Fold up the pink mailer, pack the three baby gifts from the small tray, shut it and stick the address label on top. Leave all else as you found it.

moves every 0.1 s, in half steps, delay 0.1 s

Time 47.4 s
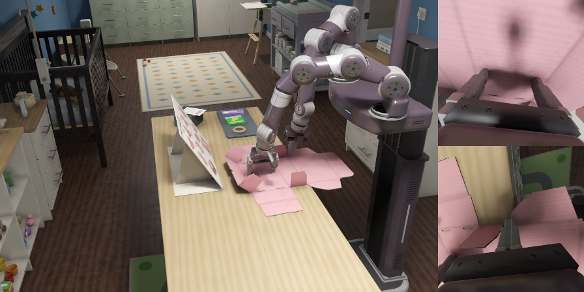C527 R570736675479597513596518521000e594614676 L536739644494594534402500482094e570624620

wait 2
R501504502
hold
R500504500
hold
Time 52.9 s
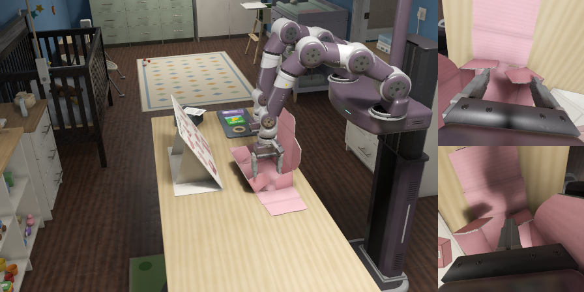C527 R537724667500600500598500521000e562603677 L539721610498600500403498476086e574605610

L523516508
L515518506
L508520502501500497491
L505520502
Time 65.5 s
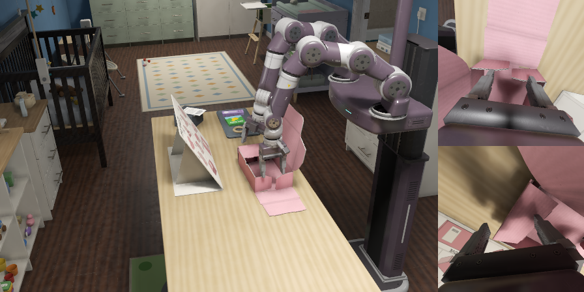C527 R529721666481598503579517441094e565603676 L544723612501600501403501476069e574605611

R491518500510500472500 L501514497501510497500
R495518498505500472500 L499514498501504497500
R503510496501498472500
R508500493495496475500
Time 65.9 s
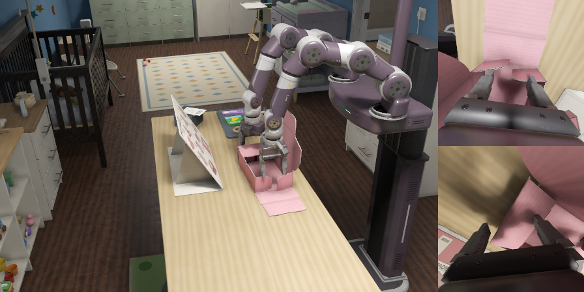C527 R529723666504600508581502441094e560609675 L544723612502600500402502482070e574605611

R508496489497494479500
R506496485504492482500
R505500484503490489500
R502502487499490498500
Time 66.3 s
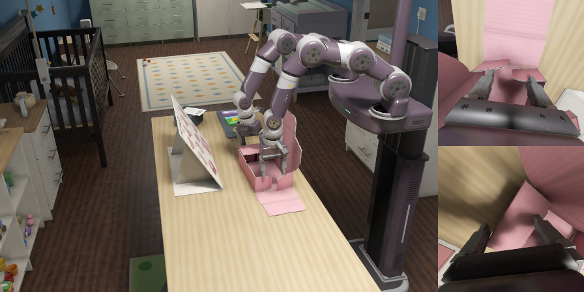C527 R530722664521597509582487445094e558614675 L544723612502600500402502482070e574605611

R501504493498494501500
hold
hold
R501504497
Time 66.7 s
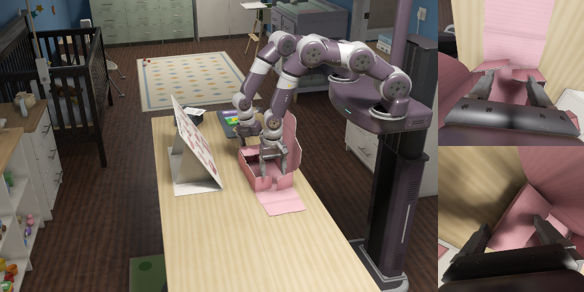C527 R530722663522597509585486448094e558615674 L544723612502600500402502482070e574605611

R503506496498498505500
R503510494498496513500
R503510496496496518500
R502510499495496523500
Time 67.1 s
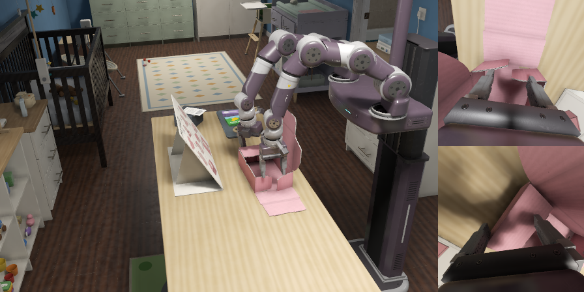C527 R531723662517598509586490450094e559613673 L544723612502600500402502482070e574605611

R503512501495496523500
R501512502495494523500
R499512503496492523500
R500510504495492521500
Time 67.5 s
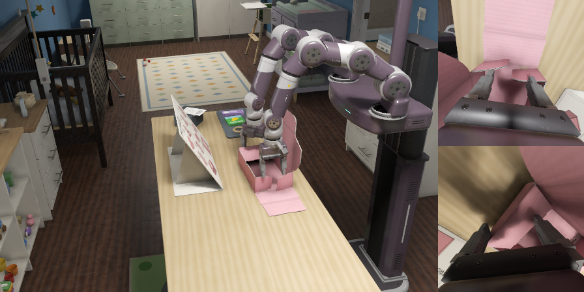C527 R531725662499600505588503453094e562608673 L544723612502600500402502482070e574605611

R498510505497492520500
R499510507497490520500
R498508505497488520500
R503508505499490514500
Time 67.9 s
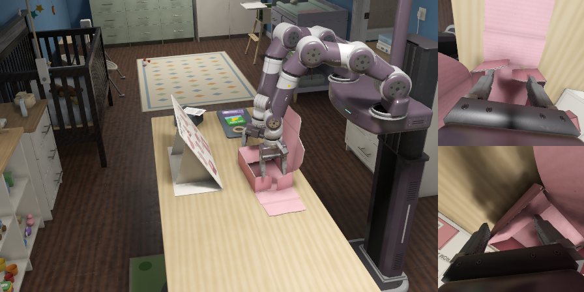C527 R530726663483599501589516458094e563607673 L544723612502600500402502482070e574605611

hold
hold
hold
R496504505500494512500
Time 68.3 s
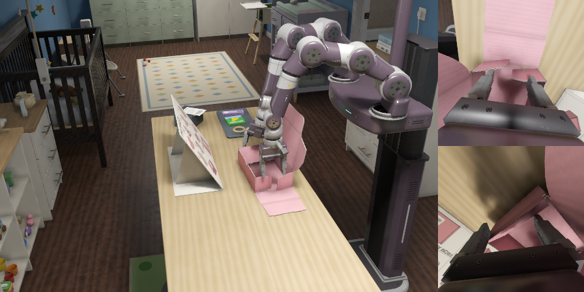C527 R531727664477597500590521462094e567608675 L544723612502600500402502482070e574605611

R495506507500488521500 L500516500
R500504512504482516500
R498502513508476502500 L500518500
R495502516512472493500
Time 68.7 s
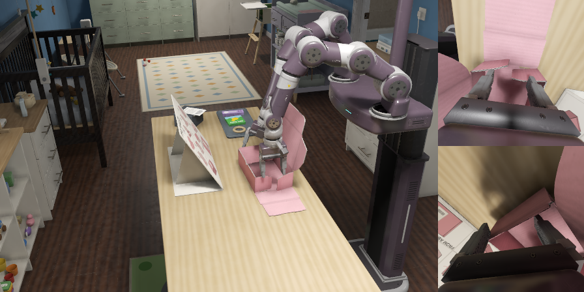C527 R530727665468595498591529469094e576612678 L544723612502600501402502483070e574605611

R498502517516466487500 L500520500
R504502516512478489500
R513506511504500495500
R516502507499516503500
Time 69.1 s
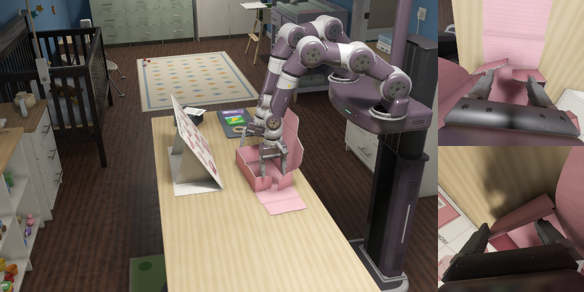C527 R528726666473596498595526482094e569608678 L544723612502600501402502482070e574605611

R511494499495524507500
R507488492494522510500
R505484488496514509500
R502488487503500505500
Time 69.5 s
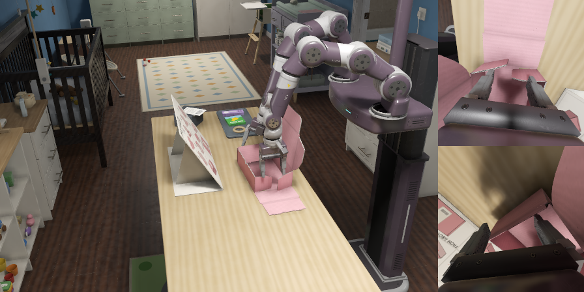C527 R530724666469595497590528466094e576609679 L544723612502600500402502483069e574606611

R500500488509484504500
R500508491514472504500
R498510496514468504500
R499510498514464504500
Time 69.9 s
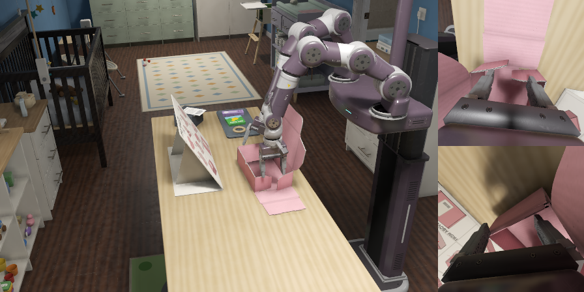C527 R531723664466594498591533475094e579609679 L544723612502600500402502482070e574605611

R499508503515464503500 L503520496
R499506507513470502500
R498506513508478502500
R497512515506486503500
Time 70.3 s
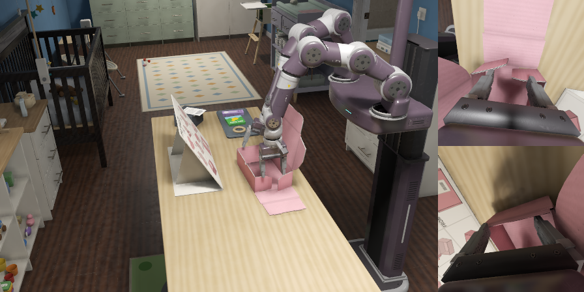C527 R530724664465594498594535501094e579610679 L544723611502600501402502483070e574605611

R497520515506490503500
R496526514505492502500
R498530513505492502500
R498534513
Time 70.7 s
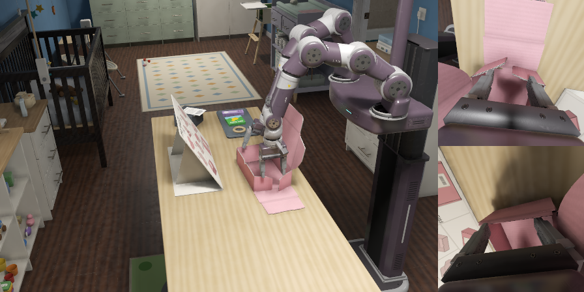C527 R530725664463593497593537507093e580611680 L544723611502600501402502482071e574606611

hold
hold
hold
hold
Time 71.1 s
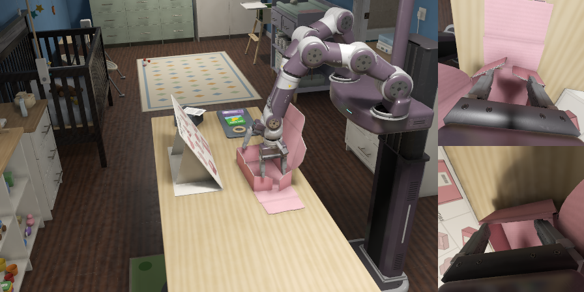C527 R530725664461592498592539509093e581613680 L544723611502600501402502483071e574606611

hold
hold
hold
hold
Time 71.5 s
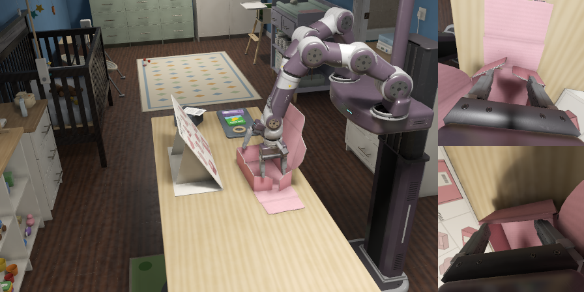C527 R530725664461592498591539510093e582613680 L544723611502600501402502483071e574606611

R494514510496512493500
R488498507488528491500
R488494511486534492500
R492494514487534493500
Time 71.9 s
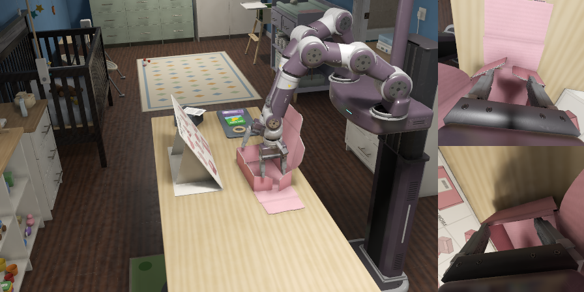C527 R529725665463593498593537499094e580611680 L544723611502600500402502482070e574606611

R497498515488534495500
R497502515489532497500
R497504511494520497500
R498506505
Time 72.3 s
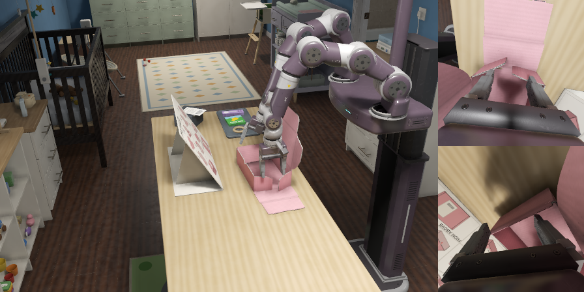C527 R528723668466594497590532471094e577609682 L544723611502600500402502482070e574605611

hold
hold
hold
R502502492504490503500 L503520501
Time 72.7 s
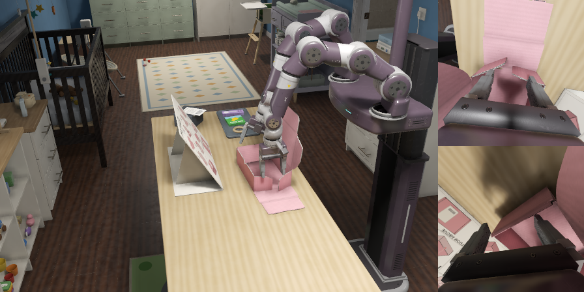C527 R528723668467594497590530468094e576609682 L544723611501600500402502482070e574605611

R505500484509480504500 L503522501
R501502486512474505500 L503524501
R500506496512470505500
R496506509514468504500 L503526501
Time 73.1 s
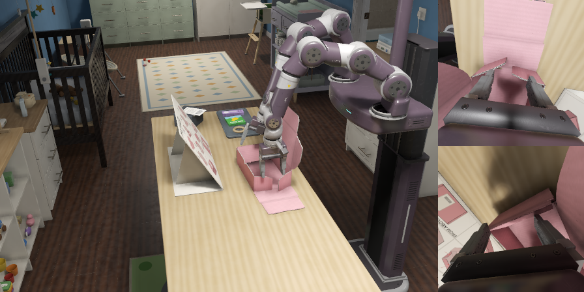C527 R528723666465594497593534485094e577609680 L544723611501600500402501482069e574606611

R494508519513470502500
R494508522511476503500
R495506521510482501500
hold
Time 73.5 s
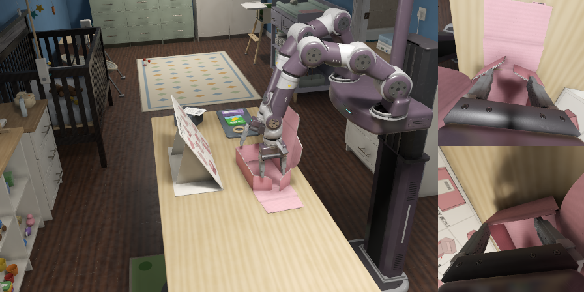C527 R528723667464593496593536505094e578610682 L544723612501600501402501482072e574606611

hold
R497506515
hold
hold
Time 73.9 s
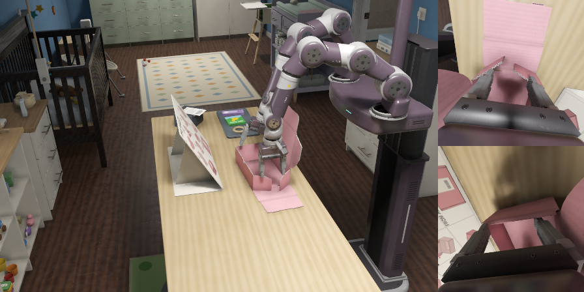C527 R528723667464593495593536506094e578610682 L543724612501600501402501482072e574606611

hold
hold
hold
hold
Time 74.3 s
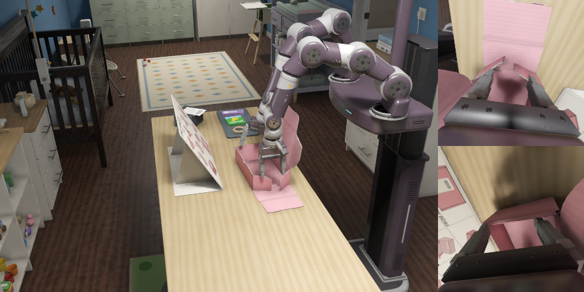C527 R528723667464593495593536506094e578610682 L543724612501600501402501482072e574606611

hold
hold
hold
hold
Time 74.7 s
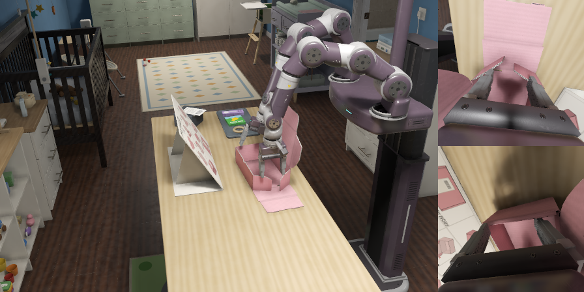C527 R528723667464593495593536506094e578610682 L543724612501600501402501482072e574606611

hold
hold
hold
hold
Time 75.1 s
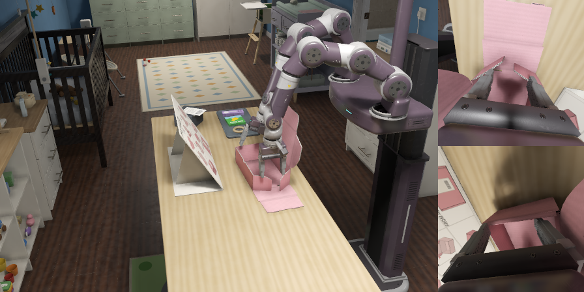C527 R528723667464593495593536506094e578610682 L543724612501600501402501482072e574606611

hold
hold
hold
hold
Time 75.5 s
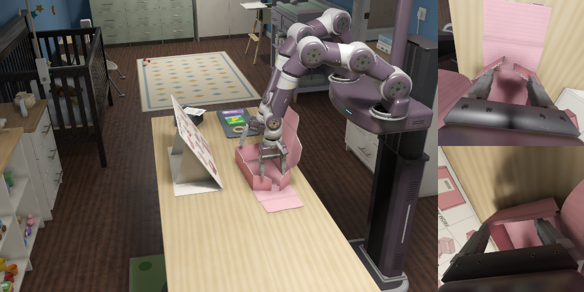C527 R528723667464593495593536506094e578610682 L543724612501600501402501482072e574606611

R500514512
R500524512
R500532512
R500534512
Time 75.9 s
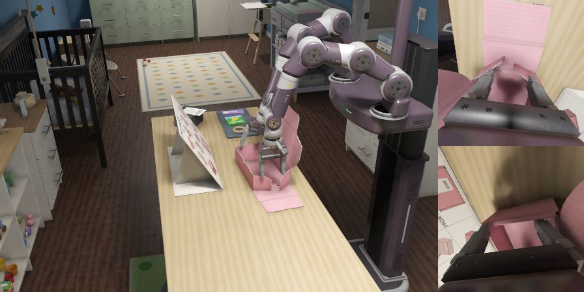C527 R528725667464593496593536506093e578611682 L543724612500600501402501482072e574606611

R497532511505496502500
hold
hold
hold
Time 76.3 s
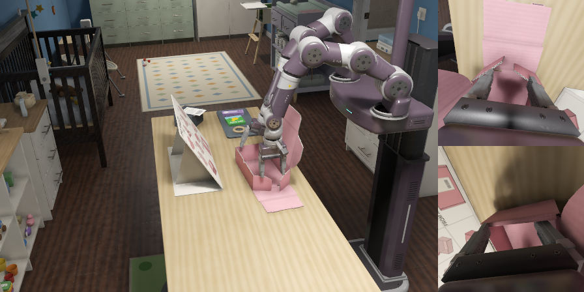C527 R528725667462592497592539508094e579613682 L543724612500600501402500482072e574606611

hold
hold
R499528510
hold
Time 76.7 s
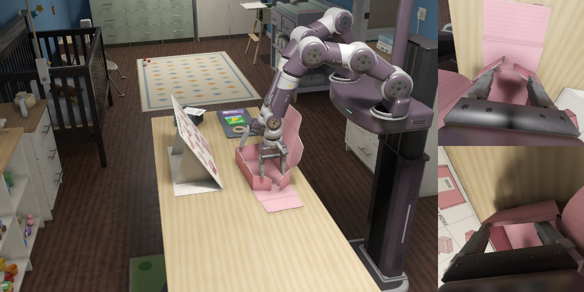C527 R528725667461592497592539508094e580613682 L543724612500600501402500482072e574606611

hold
hold
hold
hold
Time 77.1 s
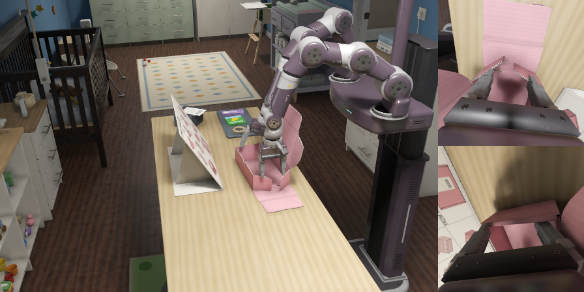C527 R528725667461592497592539508094e580613682 L543724612500600501402500482072e574606611

R500518512503496494500
R498510513506492494500
R498506513506492494500
R501506511506492494500
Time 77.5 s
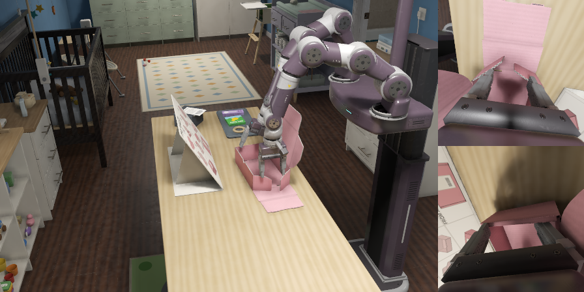C527 R527725668461592496591539511094e580613683 L543724612501600501402501482072e574606611

R504510511
R504518511
R504524511
R504530511
